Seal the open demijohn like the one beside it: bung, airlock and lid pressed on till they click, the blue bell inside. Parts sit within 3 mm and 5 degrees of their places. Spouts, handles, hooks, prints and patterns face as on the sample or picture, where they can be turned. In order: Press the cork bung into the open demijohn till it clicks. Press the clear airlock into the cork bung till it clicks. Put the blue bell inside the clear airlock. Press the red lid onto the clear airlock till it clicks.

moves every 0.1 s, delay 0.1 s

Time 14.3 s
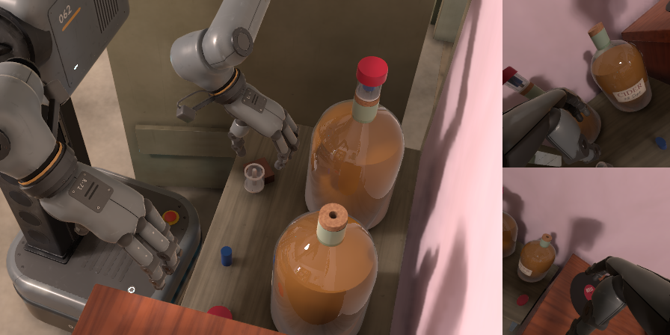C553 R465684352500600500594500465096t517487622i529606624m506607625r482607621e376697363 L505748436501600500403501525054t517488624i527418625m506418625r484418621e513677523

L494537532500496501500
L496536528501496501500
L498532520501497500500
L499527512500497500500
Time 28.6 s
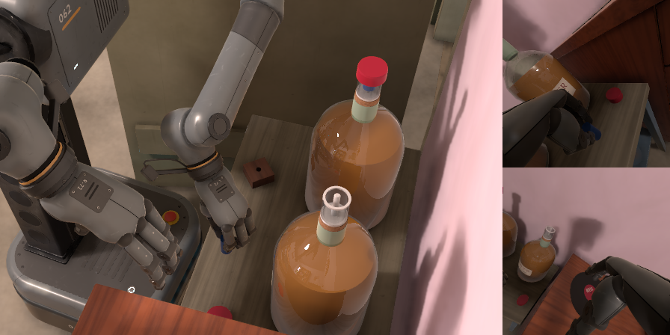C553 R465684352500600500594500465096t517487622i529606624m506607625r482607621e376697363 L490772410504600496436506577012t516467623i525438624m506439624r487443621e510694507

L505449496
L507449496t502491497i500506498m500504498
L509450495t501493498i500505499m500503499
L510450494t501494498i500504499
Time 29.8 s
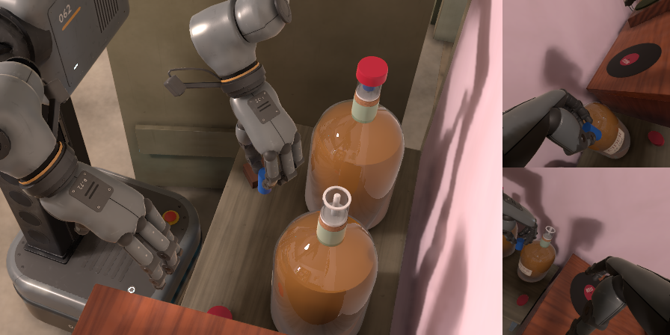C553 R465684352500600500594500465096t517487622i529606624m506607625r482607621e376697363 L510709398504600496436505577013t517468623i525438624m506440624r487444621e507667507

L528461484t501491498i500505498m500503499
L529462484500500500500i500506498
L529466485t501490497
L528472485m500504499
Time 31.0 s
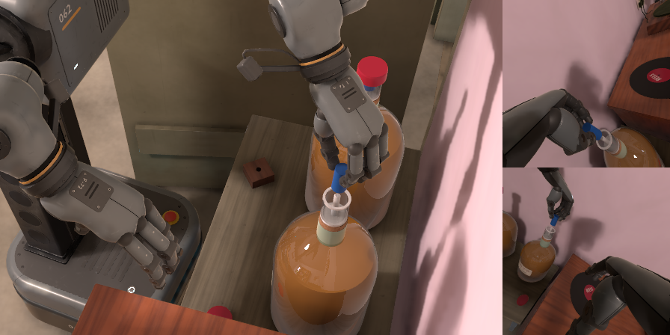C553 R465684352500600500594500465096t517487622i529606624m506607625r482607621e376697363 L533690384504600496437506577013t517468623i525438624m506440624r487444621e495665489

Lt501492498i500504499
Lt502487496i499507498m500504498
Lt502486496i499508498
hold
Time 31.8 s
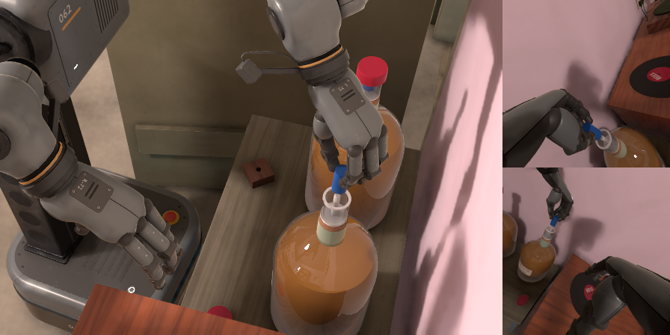C553 R465684352500600500594500465096t517487622i529606624m506607625r482607621e376697363 L532692384506600497437506577011t517467623i525438624m506440624r487444621e495665489

L499511500502500498500t501491498m500504499
L500513500t501492498
L500514500i500505499
L500514500m500503499
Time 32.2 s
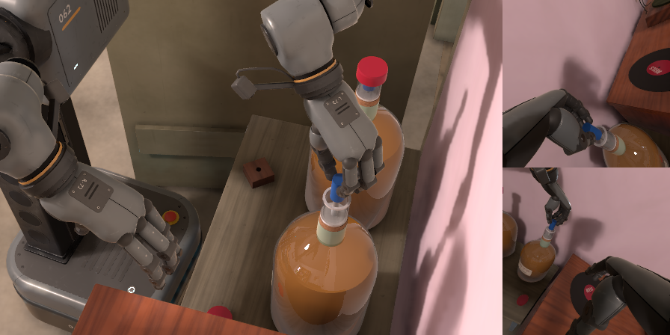C553 R465684352500600500594500465096t517487622i529606624m506607625r482607621e376697363 L532697384508600499437505577012t517468623i525438624m506440625r487444621e497667490

L500514500t501494498i500503499m500502499
L500512501t500498500i500501500m500501500
L500508501t500501500i500500499m500499500r500499500
L500504500t500501500i500499500m500499500r500498500
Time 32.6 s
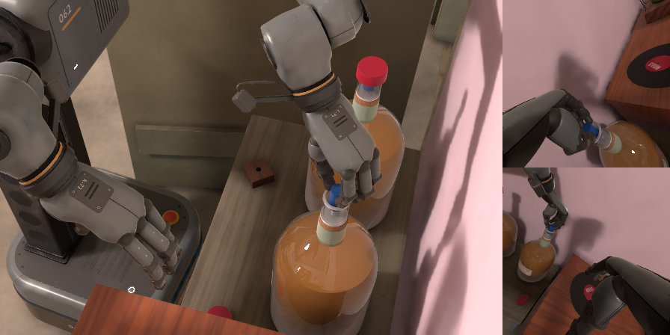C553 R465684352500600500594500465096t517487622i529606624m506607625r482607621e376697363 L532703384508600499437506577014t517469623i525438625m506439625r487444621e498669491

Lt500502500i500498500m500498500r500497500
Lt500502500i500497500m500497500r500497500
Lt500506500i501494500m500492500r499493500
Lt500509500i501491500m500490500r499491500
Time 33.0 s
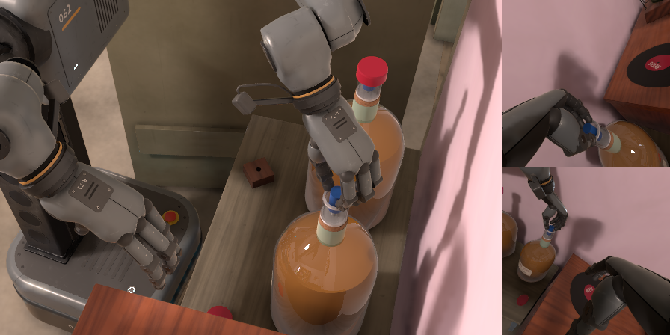C553 R465684352500600500594500465096t517487622i529606624m506607625r482607621e376697363 L532703384508600499437506577020t516471623i525434624m506435625r486439621e498669491

Li501494500r499491500
Lr499491500
Li500499500
L500498500
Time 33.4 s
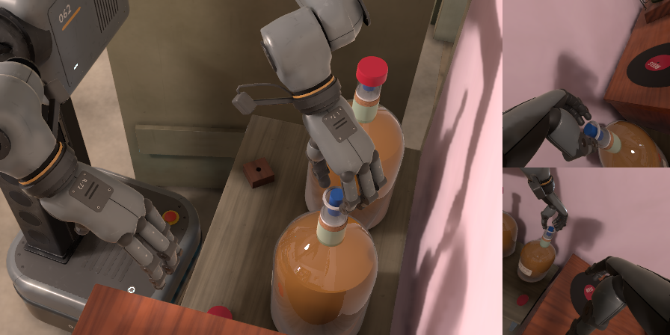C553 R465684352500600500594500465096t517487622i529606624m506607625r482607621e376697363 L532703384508600499437506577034t516479623i526428624m506428625r485428621e498669491

L499493500
L495488500500499501500
L483486497500498501500
L471489494500498501500t500503500i500497500m500497499r500498500
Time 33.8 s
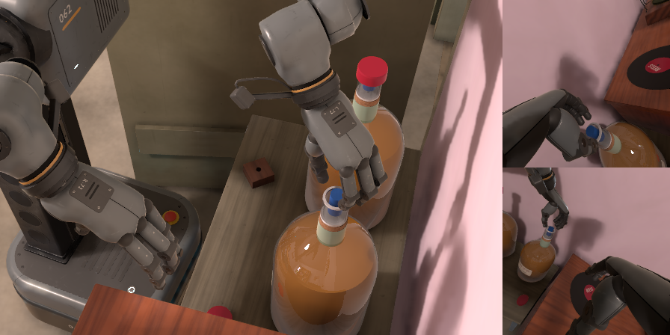C553 R465684352500600500594500465096t517487622i529606624m506607625r482607621e376697363 L529699384507600499436505576035t516479623i526428624m506427625r485427621e497667490

L461501492500498502500t500508500i501492500m500492499r499492500
L458515492500498502500t500514500i501487500m500487500r499487500
L464530494500498501500i501489500r499489500
L471540496500498501500
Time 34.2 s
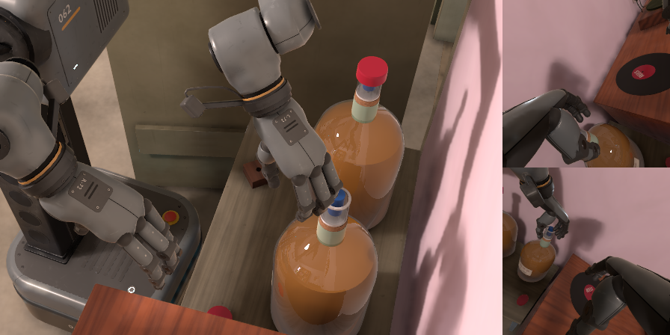C553 R465684352500600500594500465096t517487622i529606624m506607625r482607621e376697363 L512705381505600499433504574058t516490623i527416624m506416625r484416621e495666488

L476545497500498502500e503517497
L479547498499498502500m500499500e504520497
L480548498
L479547498500499501500
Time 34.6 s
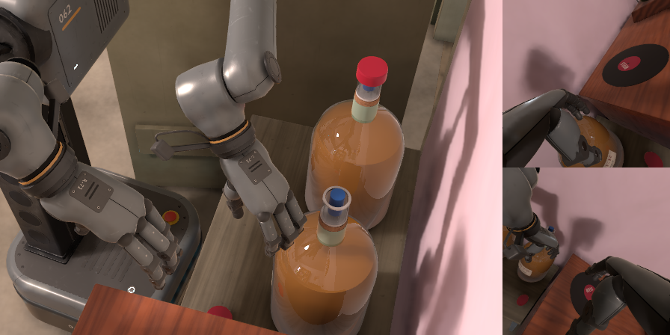C553 R465684352500600500594500465096t517487622i529606624m506607625r482607621e376697363 L502725379503600498431503572063t516493623i527414624m506414625r484414621e497674487

L479547499
L479547499500499500500
L482548499
L485548499
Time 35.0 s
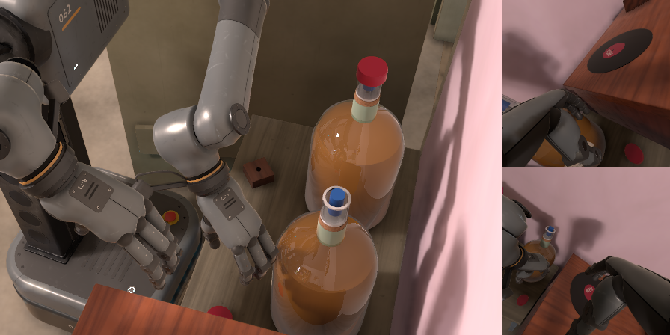C553 R465684352500600500594500465096t517487622i529606624m506607625r482607621e376697363 L493747379502600499430502571063t516493623i527414624m506414625r484414621e495681483

L488549499
L490550499
L493548500
L495544500e493529497
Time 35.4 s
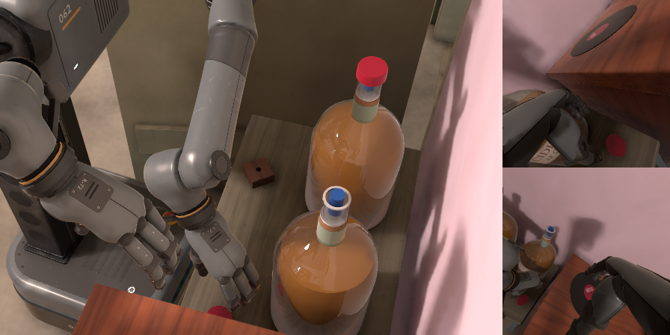C553 R465684352500600500594500465096t517487622i529606624m506607625r482607621e376697363 L488769379502600499430502572063t516493623i527414624m506414625r484414621e491692479

L498537500e494532499
L499530501e494524499
L500520501e496515500
L500512500e497512500
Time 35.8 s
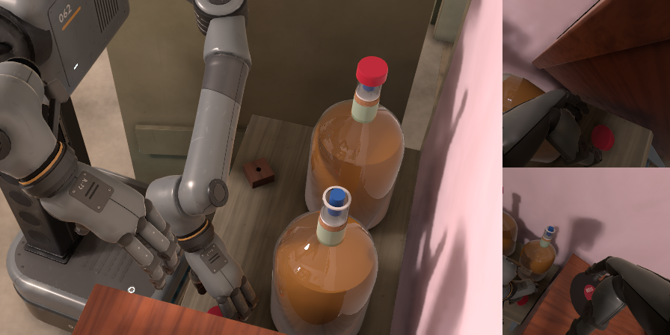C553 R465684352500600500594500465096t517487622i529606624m506607625r482607621e376697363 L487782379502600499430502572063t516493623i527414624m506414625r484414621e488702479

L501506500e499509501
Le500506501
L500500501
hold
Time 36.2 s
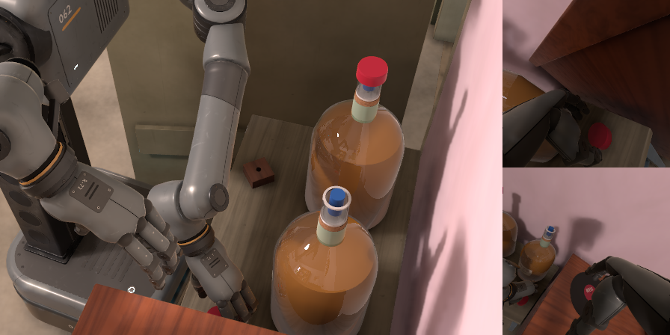C553 R465684352500600500594500465096t517487622i529606624m506607625r482607621e376697363 L487784379502600498430502572063t516493623i527414624m506414625r484414621e488705480

L500500500
hold
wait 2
L499506500
L498513500500499501500
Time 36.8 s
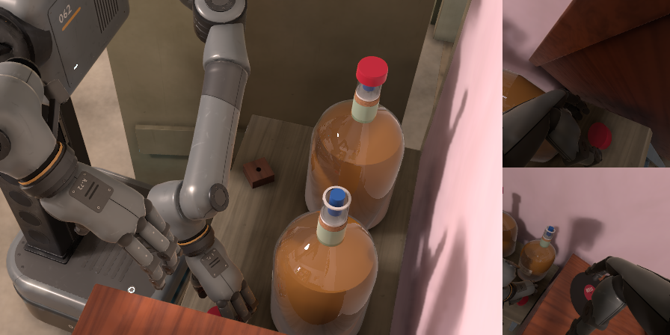C553 R465684352500600500594500465096t517487622i529606624m506607625r482607621e376697363 L488784379502600498430502572063t516493623i527414624m506414625r484414621e488706479

L498518501
L499519501t501496500i500504500m500503500r500503500
L500515500t501491500i499509500m500508500r501508500
L500510500t500487500i499513500m500512500r501512500e495511499
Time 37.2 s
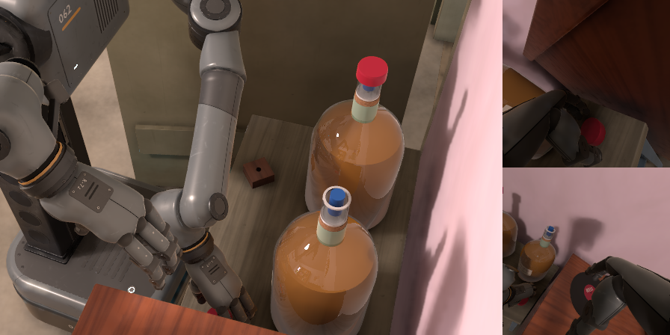C553 R465684352500600500594500465096t517487622i529606624m506607625r482607621e376697363 L487792379501600499430502571060t517492623i527416624m506415625r484415621e485710478

L500505501t500488500i499512500m500512500r501512500e498511501
L500502501t500490500i500505500m500505500r500505500e500506502
Lt501496500m500501500r500504500e500503501
Lt502481496i499509498m500504498
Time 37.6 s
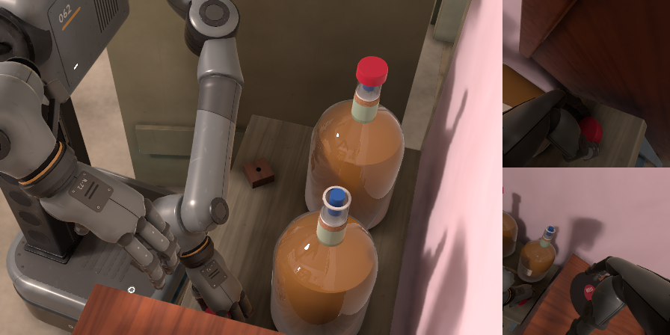C553 R465684352500600500594500465096t517487622i529606624m506607625r482607621e376697363 L487793379501600498430502571042t517484624i526425625m506424625r485427621e484713479

R500500500 Lt503469491i499517496m500509497
Lt503466489i498519495m500511496
Lt503465489i498522494m500514496r500501500
Lm500515496r500503500
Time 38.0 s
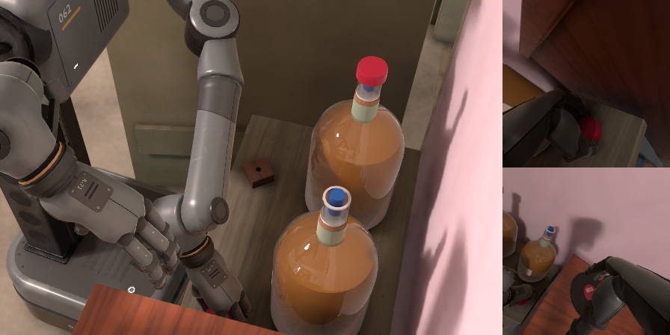C553 R465684352500600500594500465096t517487622i529606624m506607625r482607621e376697363 L487793379501600498430502571040t516480623i526425625m506423624r485429621e484713479

L500499500t505466489
L500493500
L500484500
L500472500
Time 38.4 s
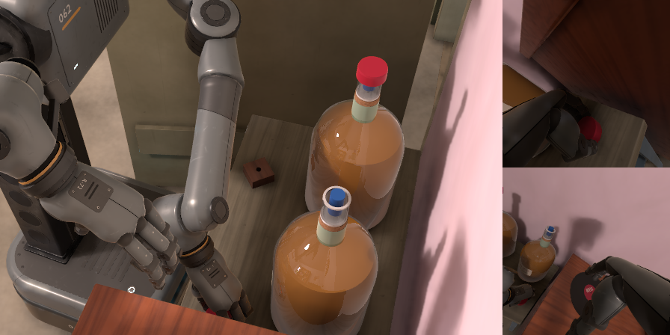C553 R465684352500600500594500465096t517487622i529606624m506607625r482607621e376697363 L487791379501600498430502571039t515480623i526426624m506423624r486432621e486711480

L500462500
L501454500
L502449500
L503446500e510467501
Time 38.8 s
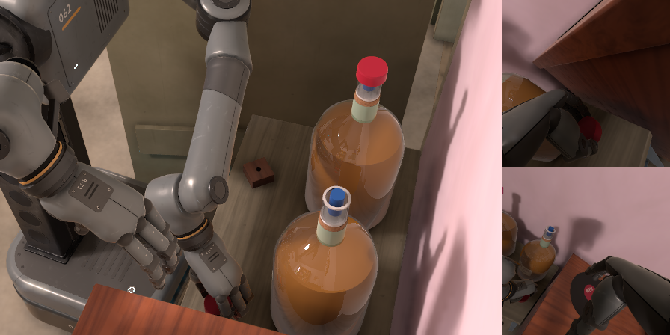C553 R465684352500600500594500465096t517487622i529606624m506607625r482607621e376697363 L487774379501600498430502571039t516480623i526425624m506423624r486432621e492701482

L503446500
L504446500
L506446501
L508446501
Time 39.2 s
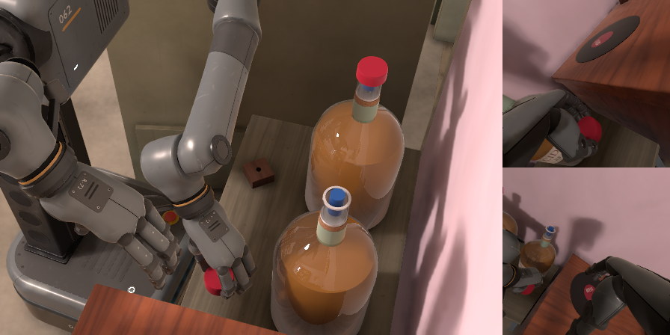C553 R465684352500600500594500465096t517487622i529606624m506607625r482607621e376697363 L489750379501600498429502571039t516480623i526425624m506423624r486432621e495687483

L509447501
L512448501
L515449501
L519450502t506466489
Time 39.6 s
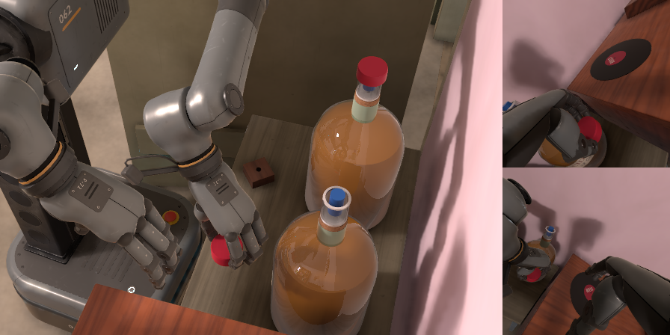C553 R465684352500600500594500465096t517487622i529606624m506607625r482607621e376697363 L494726379501600499429502571039t516480623i526425624m506423624r486432621e496677485

L523452502
L527454503
L530456504
L534459506
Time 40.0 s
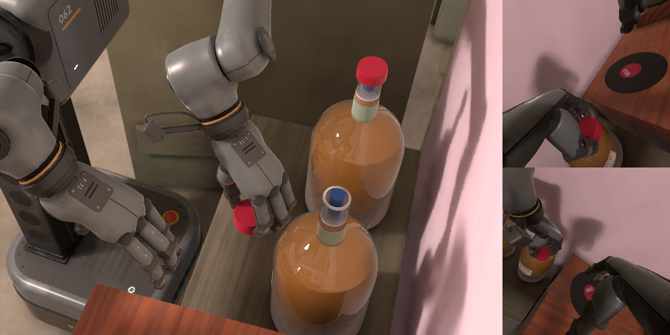C553 R465684352500600500594500465096t517487622i529606624m506607625r482607621e376697363 L505705380501600499429502571039t517481623i526425624m506424624r486432621e495669487

L536462507
L538467507
L539474507500501500500
L535487506
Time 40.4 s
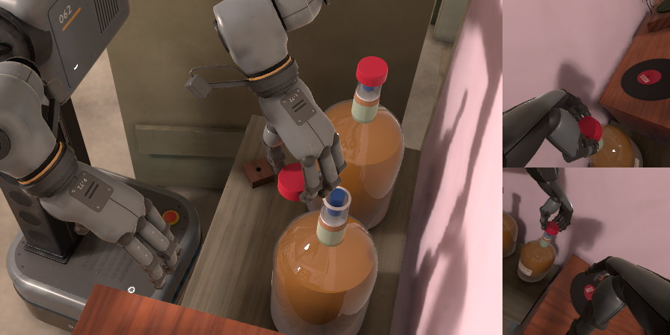C553 R465684352500600500594500465096t517487622i529606624m506607625r482607621e376697363 L522689383501600499429502571039t517481623i526425624m506424624r486432621e492664486

L529499504
L518506502
L509508501
L503505500
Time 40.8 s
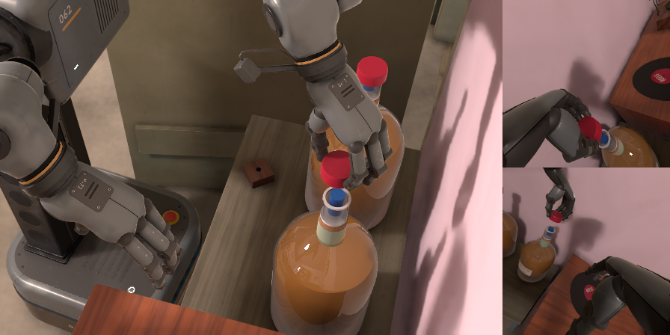C553 R465684352500600500594500465096t517487622i529606624m506607625r482607621e376697363 L532689384501600499430501571039t517481623i526425624m506424624r486432621e492665485

L501501500
L500500500
hold
hold
hold
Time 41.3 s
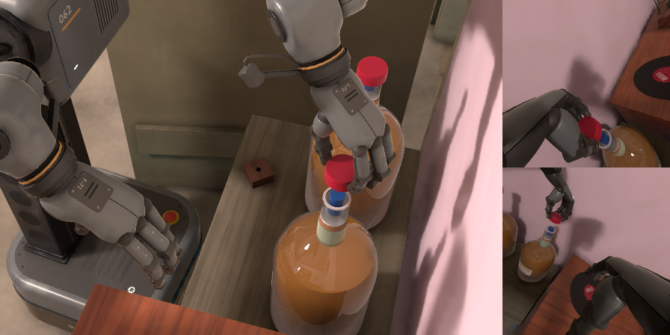C553 R465684352500600500594500465096t517487622i529606624m506607625r482607621e376697363 L533690384501600499430502571039t517481623i526425624m506424624r486432621e492665485

L499507500
L499514500
L500519500
L499522500
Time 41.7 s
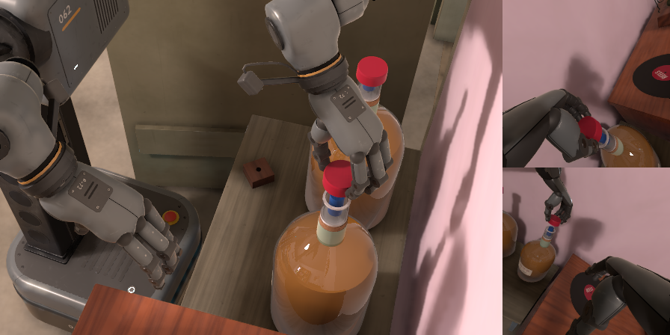C553 R465684352500600500594500465096t517487622i529606624m506607625r482607621e376697363 L533695384501600499430502571039t517481623i526425624m506424624r486432621e494668486

L499520500
L500516500
L500512500
L500509500
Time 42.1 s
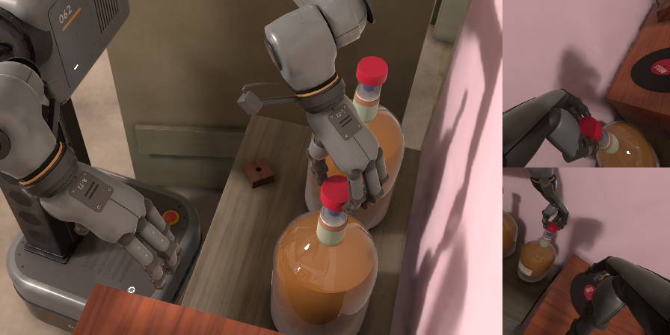C553 R465684352500600500594500465096t517487622i529606624m506607625r482607621e376697363 L532703384501600499430502571039t517481623i526426624m506424624r486432621e497671488

L500505500
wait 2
L500503500t503474493i499517497m500511498
L500502500t501491498i500506499m500504499
Lt500501500i500499500m500499500r500499500
Lt500501500i500499500m500499500r500498500
